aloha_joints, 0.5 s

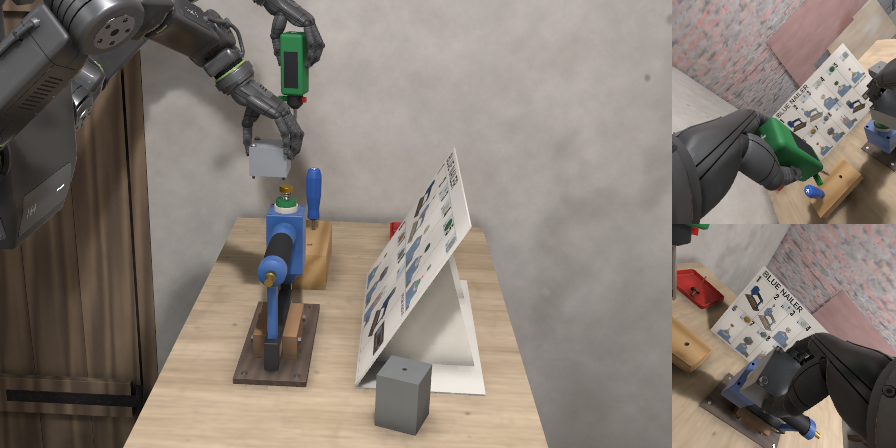R joints 136 4 -112 99 97 -68 91, 468 82 1101, -1 0 -100, 100 1 -1, 55, tips 13 7 105, 17 74 105, 3 75 105, -10 75 102, -23 71 92. L joints 148 60 -115 103 105 -77 32, 486 268 1216, 0 -4 -100, -99 17 0, 36, tips 12 -17 104, 18 -65 106, 4 -66 105, -9 -59 102, -23 -61 92. Torso joints 679. Base. Camera 661 -1251 1463, -6 94 -34, 100 7 2
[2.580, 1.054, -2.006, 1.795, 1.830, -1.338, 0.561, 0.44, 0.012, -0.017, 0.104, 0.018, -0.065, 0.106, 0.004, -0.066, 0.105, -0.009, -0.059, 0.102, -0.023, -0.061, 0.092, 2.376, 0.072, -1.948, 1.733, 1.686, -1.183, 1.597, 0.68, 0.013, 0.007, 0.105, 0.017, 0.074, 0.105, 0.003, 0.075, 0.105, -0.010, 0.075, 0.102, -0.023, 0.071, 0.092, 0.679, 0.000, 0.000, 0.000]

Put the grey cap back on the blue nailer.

[2.584, 1.054, -2.004, 1.797, 1.832, -1.341, 0.562, 0.26, 0.016, -0.055, 0.088, 0.017, -0.041, 0.100, 0.004, -0.051, 0.100, -0.009, -0.058, 0.102, -0.023, -0.061, 0.092, 2.260, 0.046, -2.009, 1.713, 1.548, -1.126, 1.646, 0.50, 0.013, 0.035, 0.100, 0.017, 0.057, 0.104, 0.003, 0.067, 0.104, -0.011, 0.070, 0.102, -0.023, 0.071, 0.092, 0.679, 0.000, 0.000, 0.000]
